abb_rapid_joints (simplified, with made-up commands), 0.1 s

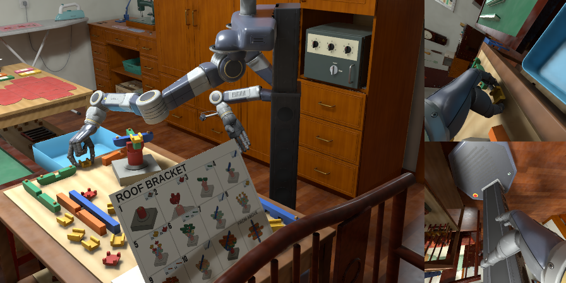R joints -3 -34 9 112 39 -115 77, 85 -82 763, -42 90 -13, -31 -27 -91, 96, tips 15 -12 123, 21 106 124, 4 106 125, -13 107 122, -28 104 102. L joints 28 69 -87 56 28 -87 71, 616 316 828, -22 26 -94, -73 -68 -2, 41, tips 15 -19 125, 24 -74 126, 6 -75 126, -10 -41 66, -22 -40 59. Torso joints 558. Base. Camera -141 1844 1606, 16 -90 -40, -99 -16 -3
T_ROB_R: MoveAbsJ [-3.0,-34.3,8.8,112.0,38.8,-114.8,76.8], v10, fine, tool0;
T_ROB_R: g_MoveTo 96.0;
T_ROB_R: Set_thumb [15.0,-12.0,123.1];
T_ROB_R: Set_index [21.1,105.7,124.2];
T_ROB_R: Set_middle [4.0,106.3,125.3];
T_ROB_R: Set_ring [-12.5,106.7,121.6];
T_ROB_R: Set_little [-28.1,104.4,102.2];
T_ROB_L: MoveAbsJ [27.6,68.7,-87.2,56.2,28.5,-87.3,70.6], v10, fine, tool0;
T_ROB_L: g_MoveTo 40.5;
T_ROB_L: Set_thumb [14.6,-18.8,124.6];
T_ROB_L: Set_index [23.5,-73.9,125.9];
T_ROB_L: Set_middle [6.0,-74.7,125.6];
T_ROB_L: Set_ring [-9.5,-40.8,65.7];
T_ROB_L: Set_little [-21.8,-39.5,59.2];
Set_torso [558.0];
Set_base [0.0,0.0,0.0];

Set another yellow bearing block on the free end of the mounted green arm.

T_ROB_R: Set_thumb [14.9,-12.0,123.1];
T_ROB_L: g_MoveTo 31.9;
T_ROB_L: Set_thumb [14.6,-23.7,124.6];
T_ROB_L: Set_index [23.5,-67.1,125.9];
T_ROB_L: Set_middle [6.0,-69.8,125.5];
T_ROB_L: Set_ring [-9.5,-40.8,65.8];
T_ROB_L: Set_little [-21.7,-39.5,59.3];
Set_base [-0.1,0.0,0.0];
